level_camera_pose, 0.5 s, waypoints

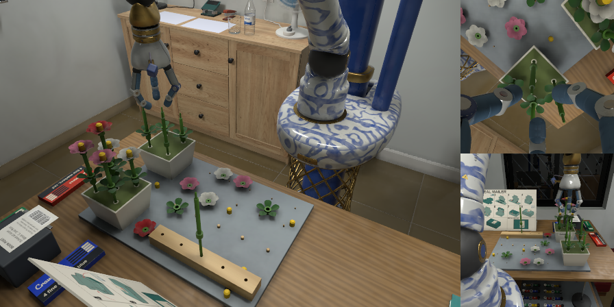R -180 381 731, 0 100 3, -96 -1 28, 35, tips 0 -25 147, 22 13 146, -22 13 146. Base. Camera 1426, 0 60 80, 100 1 0
R455595433500600503404499528035t500500500i500500500m500500500 B500500500

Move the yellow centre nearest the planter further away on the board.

R452597429503600505404504471035i499500500
